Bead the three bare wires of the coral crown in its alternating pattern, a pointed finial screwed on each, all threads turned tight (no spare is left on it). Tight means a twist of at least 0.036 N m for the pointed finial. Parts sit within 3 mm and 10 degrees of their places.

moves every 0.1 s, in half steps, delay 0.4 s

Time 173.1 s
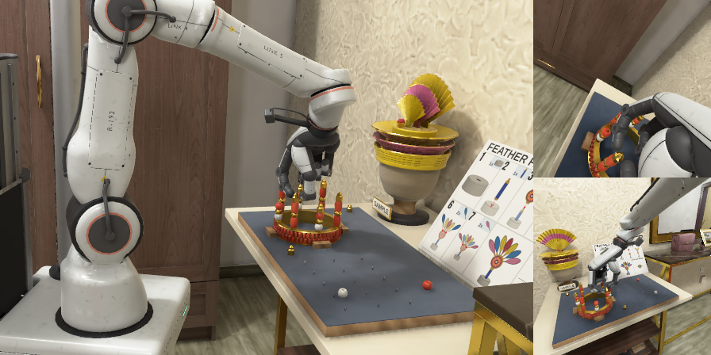C515 R526598569500600499490501600000t511551655i538576657m509563599r486558589l470558580e444502500

Rt507502498i496496497
Rt508503498i496496497
Rt509503498i495497497
Rt509504497i495496496
Ri496495497
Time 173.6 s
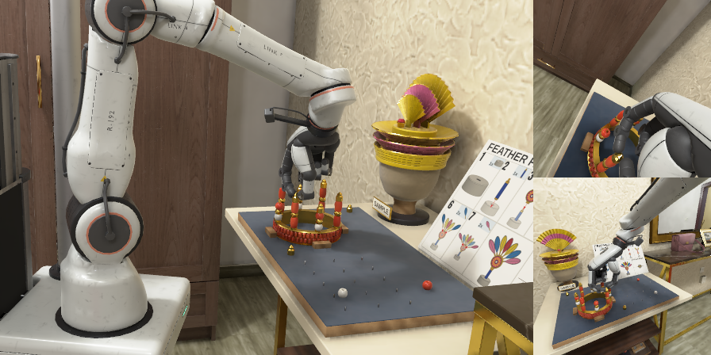C515 R526597569500600499490501600000t514553655i534575658m509563599r486558589l470558580e444502500

Rt505505497
Rt502499500i499502500
Rt502496500i500505500
Rt501495500i499505500
Rt497496500i503503500
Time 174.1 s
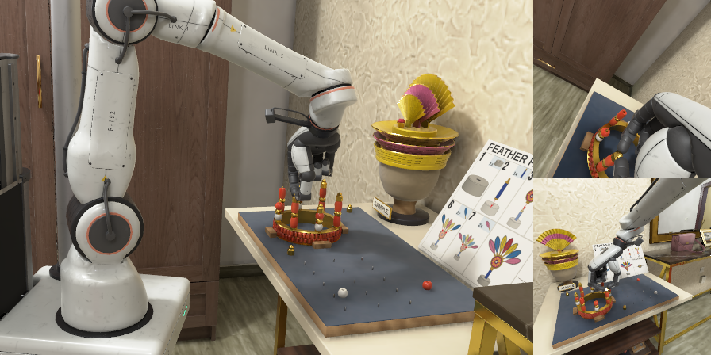C515 R527598569500600499490501600000t523549655i527577657m509563599r486558589l470558580e444502500

Rt491500500i508499500
Rt487504500i511496500
Rt489506500i509495500
Rt495507499i503494499
Rt502507499i499493499
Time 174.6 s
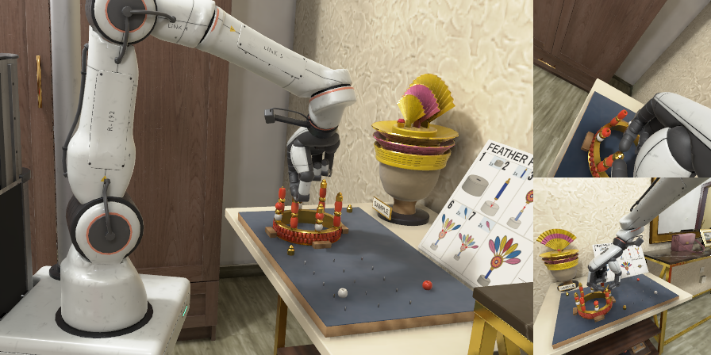C515 R526598569500600499490501600006t523545655i528582657m509563599r486558589l470558580e444502500

Rt506507499i496493498
Rt506505499i496495498
Rt505503499i496496498
Rt506503498i496496497
Rt507502498i496496497
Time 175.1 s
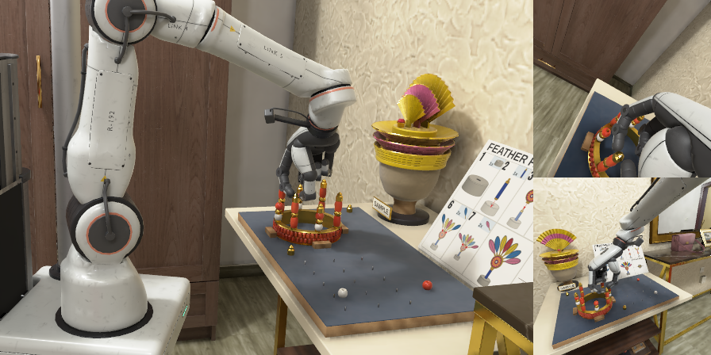C515 R526598569500600499490501600000t512553654i537574657m509563599r486558589l470558580e444502500

Rt507503498i495496497
Rt508503498i495496497
Rt508504497i495496496
Rt507505497i496495497
Rt506505497i498495497
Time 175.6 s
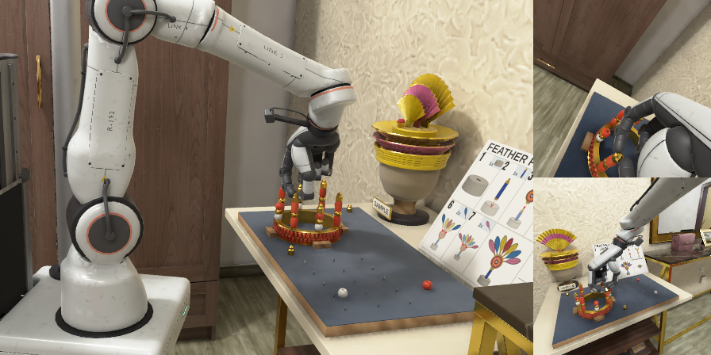C515 R527597569500600499490501600000t516552655i534576658m509563599r486558589l470558580e444502500

Rt504499500i499501500
Rt502497499i499503500
Rt501495500i499505500
Rt498496500i501504500
Rt493499500i506501500
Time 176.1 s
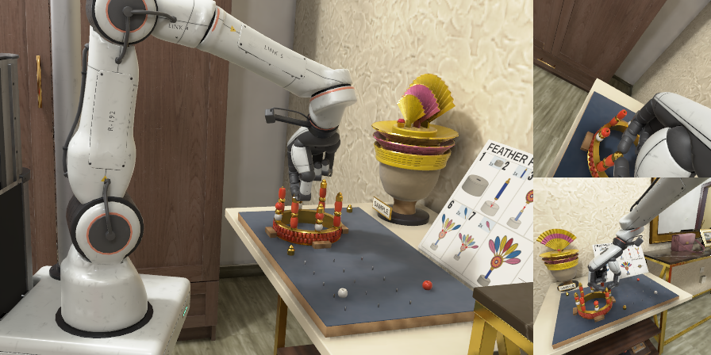C515 R527598569500600499490501600000t523549655i526577657m509563599r486558589l470558580e444502500

Rt489503500i511497500
Rt488506500i511495500
Rt493506500i506494500
Rt499506499i500494499
Rt504507499i496493498
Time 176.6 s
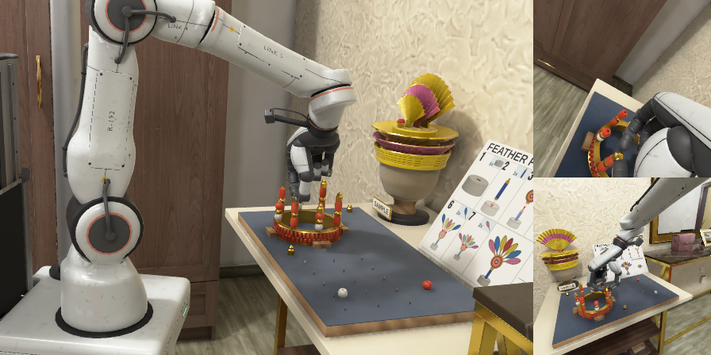C515 R526598569500600499490501600006t520545655i530582657m509563599r486558589l470558580e444502500

Rt506507498i495493497
Rt505503499i496495498
Rt506503499
Ri496496497
Rt507503498i495496497
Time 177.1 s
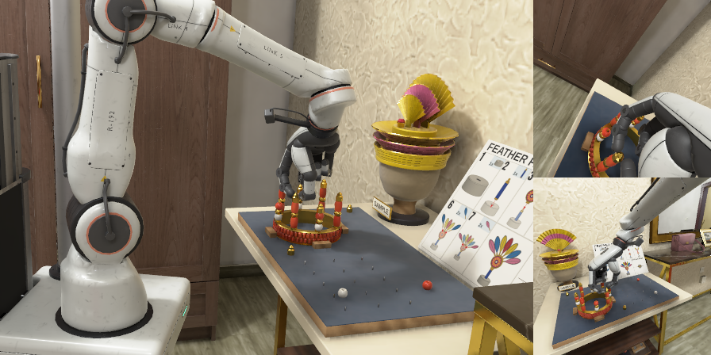C515 R526598569500600499490501600000t513554654i537574657m509563599r486558589l470558580e444502500

Rt508503497i495497496
Rt509503497i495496496
Rt508504497i495495496
Rt507505497i497495497
hold
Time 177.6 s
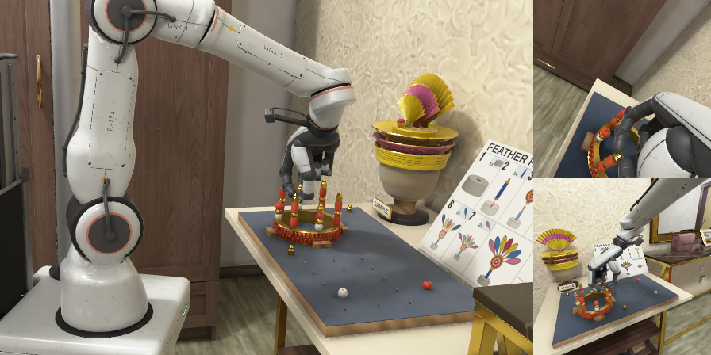C515 R527597569500600499490501600000t516551656i533576658m509563599r486558589l470558580e444502500

Rt502498500i499502500
Rt501495500i499505500
hold
Rt496497500i504503500
Rt490501500i509499500
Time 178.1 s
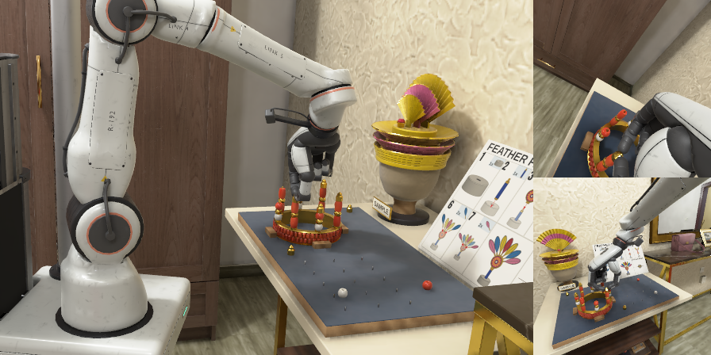C515 R527598569500600499490501600000t524549655i526577657m509563599r486558589l470558580e444502500

Rt487505500i512495500
Rt490507500i508494500
Rt497507499i503494499
Rt503507499i497494498
Rt506507499i495493498
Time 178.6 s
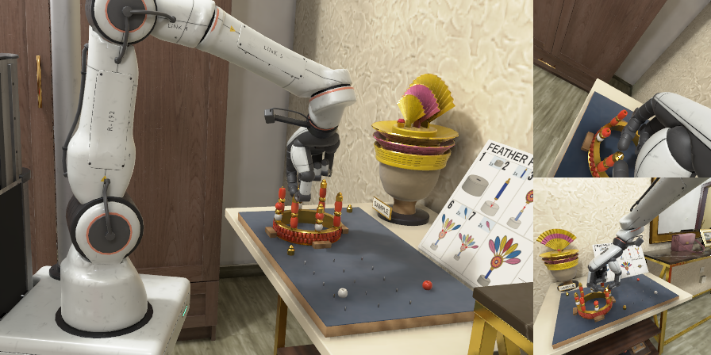C515 R526598569500600499490501600006t520545655i530582657m509563599r486558589l470558580e444502500

Rt506504499
Ri496495498
Rt506503498i496496497
Rt507503498i496496497
Rt507503498i495496497
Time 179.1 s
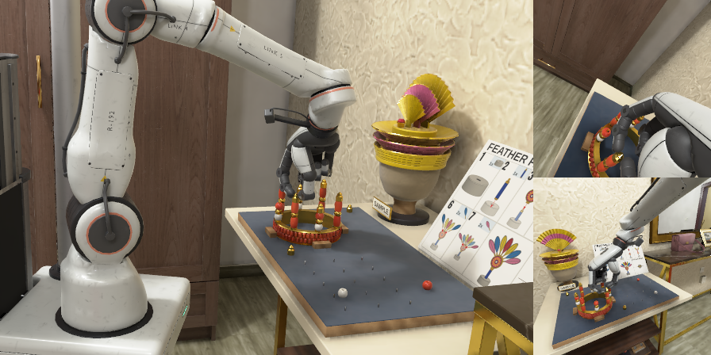C515 R526597569500600499490501600000t513554655i536574657m509563599r486558589l470558580e444502500

Rt508504497i495496496
Rt508504497i495496497
Rt508505497
hold
Rt503499499i499501500
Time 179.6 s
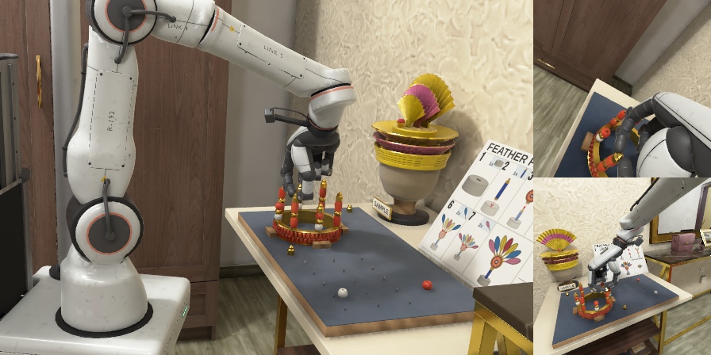C515 R526597569500600499490501600000t517551656i533576658m509563599r486558589l470558580e444502500

Rt502496499i499504499
Rt502495499i499505499
Rt497496500i501504500
Rt492500500i507500500
Rt488504500i511496500
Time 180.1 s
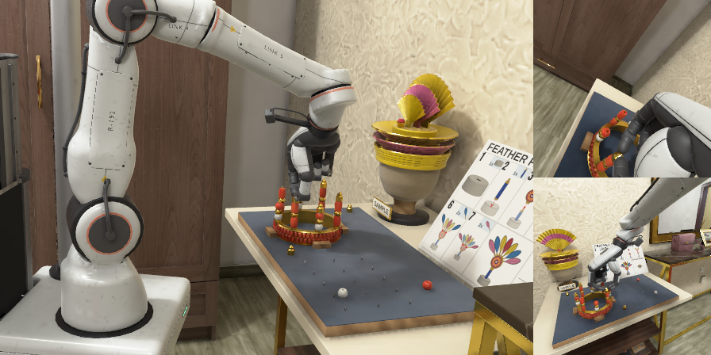C515 R527598569500600499490501600000t524549655i527578658m509563599r486558589l470558580e444502500

Rt488506500i510494500
Rt494506500i505494500
Rt500507499i499494499
Rt505507499i495493498
Rt506507499i496494498
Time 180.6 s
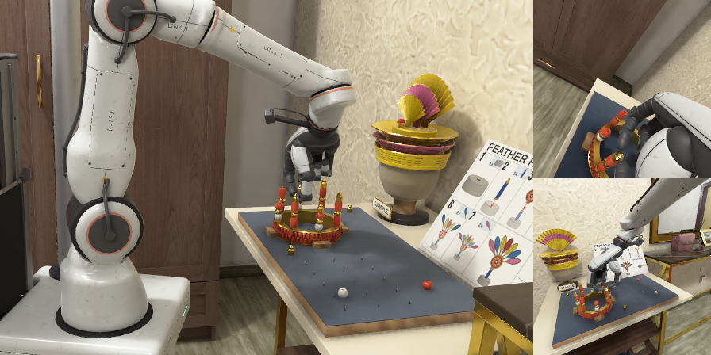C515 R526598569500600499490501600003t515547655i535580657m509563599r486558589l470558580e444502500

R500500497t505503500i496495498
Rt506502499i496496497
Rt507502499
Rt508501498i496496496
Rt509501499i495496497
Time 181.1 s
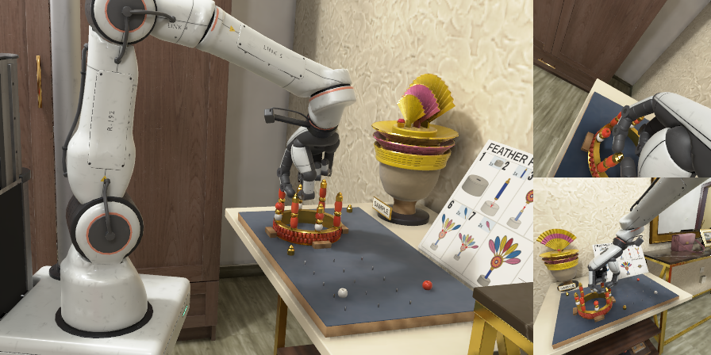C515 R526597569500600499490501600000t513555654i536574658m509563599r486558589l470558580e444502500

Rt510501498i495496497
Rt510502498i495496497
Rt510503498
Ri499496498
Rt505503498i500498498
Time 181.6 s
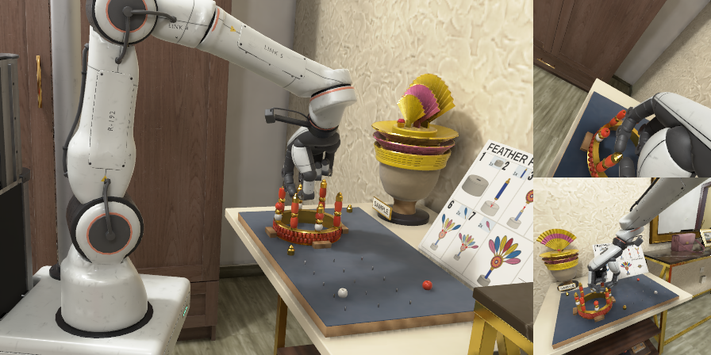C515 R527598569500600499490501600000t516552654i531576657m509563599r486558589l470558580e444502500

Rt505498499i500503499
Rt504495500i499506500
hold
hold
Rt499499500i501501500
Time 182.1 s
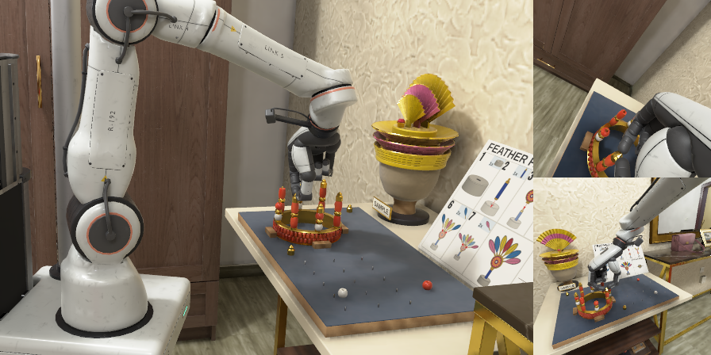C515 R527598569500600499490501600000t521549655i526577657m509563599r486558589l470558580e444502500

Ri501500500
Rt500501500i499500500
Rt500502500i499502500m500500503r500499502l500499501
Rt500502500i499503500m500498506r500500503l500499502
Rm500499505r500500503
Rt500506500i501494500m500500503r500499503l501498503
